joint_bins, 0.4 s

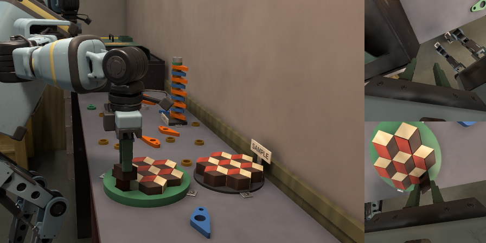R joints 120 130 -85 67 -91 95 -39, -6 -811 83, 0 0 -100, -41 -91 0, 26. L joints 153 41 -91 133 121 -88 31, 326 140 200, 0 1 -100, -87 -49 -1, 43. Torso joints 350. Base. Camera -400 -1413 401, 65 70 -30, 75 -66 5

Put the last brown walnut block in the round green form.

133 128 118 130 128 121 130 52 128 128 128 128 128 128 128 100 128 128 128 128
